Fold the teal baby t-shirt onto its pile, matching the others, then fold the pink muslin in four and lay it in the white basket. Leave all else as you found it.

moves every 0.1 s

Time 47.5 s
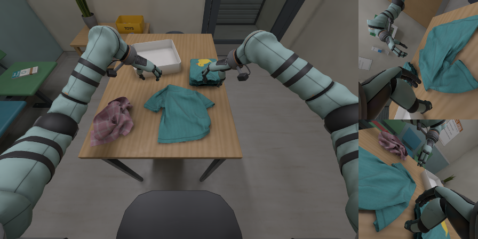C558 R533598357499600505413497549045t513511604i518568605m503568605e602566289 L469597363498595530400499500045t513489605i518432605m504432605e414582293 E500548

R534479486497490499500 L466479479491489497500
R532481487496490499500 L469480480492490497500
R520487491 L481487487495494498500
R507495496499498500500
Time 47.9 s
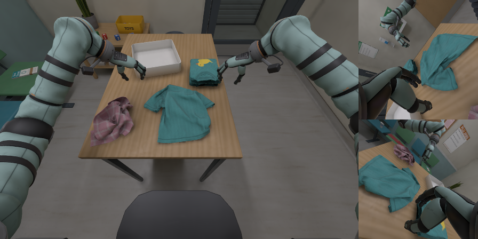C558 R547590351500600501407500536045t513511604i518568605m503568605e609561285 L455589355500598519401503484045t513489605i518432605m504432605e402579288 E500548

hold
hold
R500498499
L499498498
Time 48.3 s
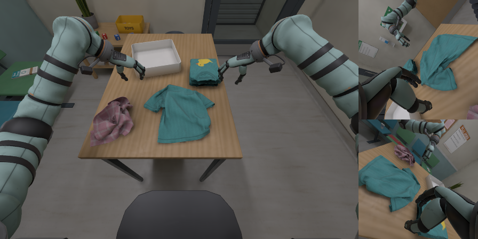C558 R548590351500600500406500535045t513511604i518568605m503568605e609561285 L455589354500598518401502484045t513489605i518432605m504432605e402579288 E500548

L499498497
R500498498
hold
L499499499
hold
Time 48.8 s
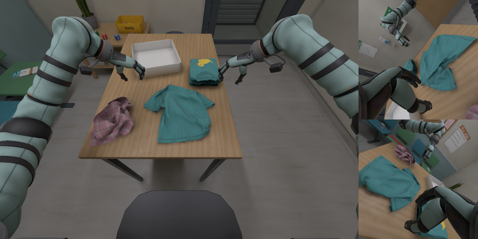C558 R548590351500600500406500535045t513511604i518568605m503568605e609561285 L455589354500598518401502484045t513489605i518432605m504432605e401579288 E500548

hold
R497501500500506500500t500501500i500498500m500499500 L502501500499492499500t500499500i500501500m500501500
R494505501500512500500 L504505501499485498500
R493507501500515500500 L505506501499483498500
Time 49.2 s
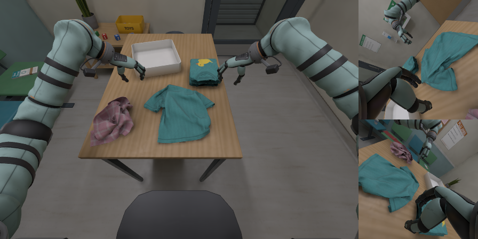C558 R547591351500600500410500543044t513511604i518567605m503568605e609562285 L456591355499599516404504473044t513489605i518433605m504433605e401580287 E500548

R494507501500515500500m500499500 L505506500499483498500i500501500e504510496
R494506501500515500500 L505507500499482499500e505510497
R493506501501515500500 L505507501499482499500
R493507502501515501500 L505507501499483498500
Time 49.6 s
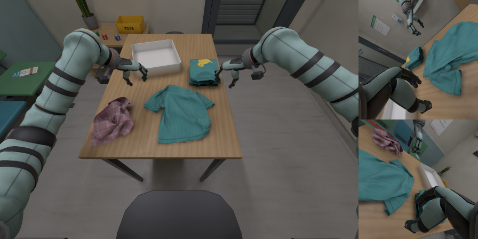C558 R544594353500600500421500561043t513512604i518566605m503567605e610562284 L457594355497599514413504451043t513488605i518433605m504433605e402584285 E500548

R493506502500514501500 L505506501499483498500
R494506501500514500500 L505506501499483498500
R494506501501515500500 L504506501499483499500
R494507501500515500500 L504506501499483499500
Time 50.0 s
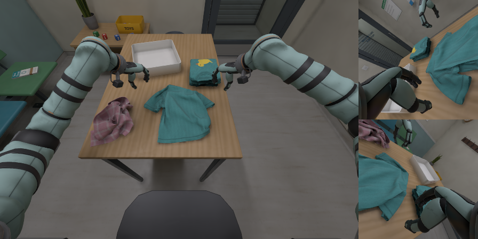C558 R541598354500600500438500579043t513512604i518566605m503567605e609563285 L460598356496599511431505428043t513488605i518433605m504433605e403586284 E500548

R494506501500515500500 L505506501499482498500
R493506501500515500500 L505507500498483498500
R493506501501514500500 L504506501499483499500
R493507501501514500500 L505506501499483499500
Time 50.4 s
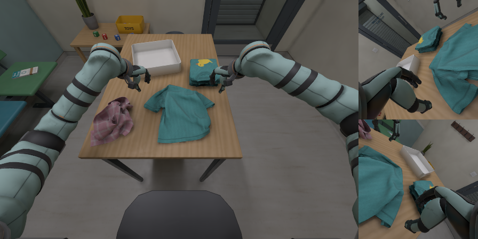C558 R538602355500600500458500591043t513512604i518566605m503567605e606565287 L462602357496600507453505412043t513488605i518433605m504433605e406588285 E500548

R494506502500515500500 L505506501499483498500
R494506502500515500500 L504506501499483499500
R493506501500515500500 L505507501499482499500e516508503
R493507501500515499500 L505506501499482499500
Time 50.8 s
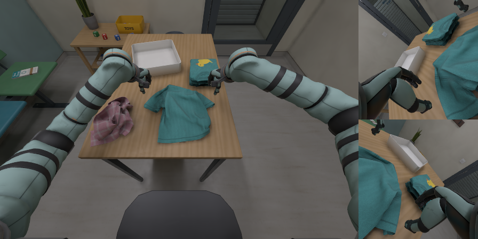C558 R536605356499600500479500598043t513512604i518566605m503567605e602567290 L464605358497600504478504402043t513488605i518433605m504433605e411591286 E500548

R494507501500514499500 L505506500499483499500
R494506501501514500500 L504506500499483498500
R493506501501515500500 L504507501499483498500
R493506501500515500500 L504507501498483499500
